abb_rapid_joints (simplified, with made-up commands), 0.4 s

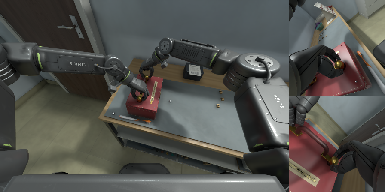R joints 91 23 -97 71 115 -55 -38, 591 -14 900, -1 -2 -100, 21 98 -2, 23, tips 13 22 104, 19 58 105, 5 56 105, -8 34 52, -18 33 47. L joints 107 35 -116 110 -61 39 144, 436 24 896, 0 2 -100, 6 100 2, 22, tips 11 -22 104, 20 -57 105, 6 -57 104, -8 -34 54, -18 -33 48. Torso joints 642. Base. Head 0 52. Camera 130 0 1305, 61 0 -79, 0 -100 0
T_ROB_R: MoveAbsJ [91.4,22.9,-96.7,70.7,114.5,-54.6,-38.3], v10, fine, tool0;
T_ROB_R: g_MoveTo 23.0;
T_ROB_R: Set_thumb [12.6,21.6,104.4];
T_ROB_R: Set_index [18.9,57.8,105.1];
T_ROB_R: Set_middle [5.4,56.5,104.7];
T_ROB_R: Set_ring [-8.3,34.0,52.1];
T_ROB_R: Set_little [-18.1,33.5,47.1];
T_ROB_L: MoveAbsJ [107.2,35.2,-115.9,109.8,-60.5,39.1,143.9], v10, fine, tool0;
T_ROB_L: g_MoveTo 22.3;
T_ROB_L: Set_thumb [10.9,-22.1,104.0];
T_ROB_L: Set_index [20.2,-57.1,104.8];
T_ROB_L: Set_middle [5.7,-56.9,104.3];
T_ROB_L: Set_ring [-8.1,-33.8,53.7];
T_ROB_L: Set_little [-17.6,-32.8,48.4];
Set_torso [642.5];
Set_base [0.0,0.0,0.0];
Set_head [0.0,51.9];

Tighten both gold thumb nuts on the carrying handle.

T_ROB_R: MoveAbsJ [88.4,20.7,-92.2,64.7,118.4,-61.5,-52.9], v60, fine, tool0;
T_ROB_R: g_MoveTo 0.0;
T_ROB_R: Set_thumb [15.6,48.7,94.6];
T_ROB_R: Set_index [18.1,44.3,101.7];
T_ROB_R: Set_middle [4.4,44.6,100.7];
T_ROB_R: Set_ring [-8.3,34.0,52.9];
T_ROB_R: Set_little [-17.3,32.8,48.0];
T_ROB_L: MoveAbsJ [111.9,35.3,-121.3,113.9,-66.5,31.3,158.6], v60, fine, tool0;
T_ROB_L: g_MoveTo 0.0;
T_ROB_L: Set_thumb [18.8,-65.9,79.9];
T_ROB_L: Set_index [16.7,-34.9,96.1];
T_ROB_L: Set_middle [4.5,-36.5,95.3];
T_ROB_L: Set_ring [-8.1,-33.8,52.7];
T_ROB_L: Set_little [-17.7,-32.7,47.4];
